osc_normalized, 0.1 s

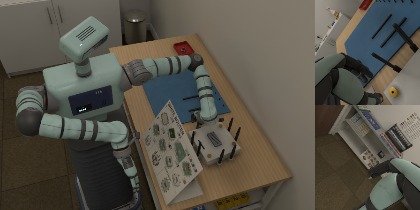R 476 41 349, 0 0 -100, 100 0 0, 81, tips 13 -10 103, 18 89 104, 3 90 105. L 197 499 136, 0 -8 -100, 100 -8 1, 33, tips 13 -17 105, 18 -62 106, 3 -62 105. Base. Camera 1029 -122 1405, -61 28 -74, 40 92 2

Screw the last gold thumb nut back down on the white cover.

[0.000, 0.000, 0.000, 0.000, 0.000, 0.000, -1.00, 0.000, 0.000, 0.000, 0.000, 0.000, 0.000, 0.000, 0.000, 0.000, 0.001, 0.002, 0.108, 0.000, 0.000, 0.000, 0.18, 0.000, 0.000, 0.000, 0.000, 0.000, 0.000, 0.000, 0.000, 0.000, 0.000, 0.000, 0.000]
